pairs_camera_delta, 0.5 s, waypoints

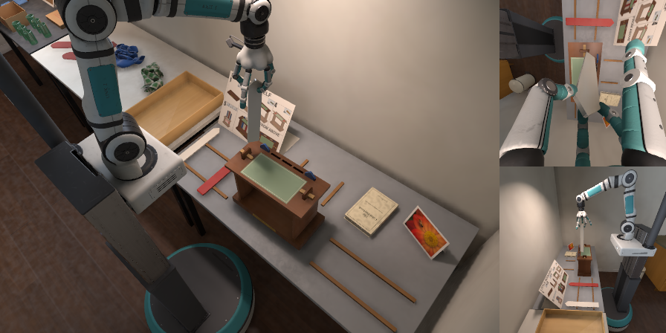R 17 -249 1090, 2 65 76, 100 6 -8, 35, tips 0 -28 146, 97 -31 142, 18 26 147, -10 14 143, -88 -29 145. Base. Camera 1365, -9 -60 -79

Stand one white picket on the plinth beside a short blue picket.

position x=+63 y=+37 z=-14 rotation rx=+1.5 ry=+19.1 rz=+21.4 grip=-15 thumb thumb_x=+0 thumb_y=+9 thumb_z=-3 index index_x=+2 index_y=-1 index_z=-1 middle middle_x=-6 middle_y=-15 middle_z=-7 ring ring_x=+0 ring_y=+0 ring_z=+0 little little_x=+0 little_y=+0 little_z=+0 | base forward=+0 left=+0 turn_left=+0.0
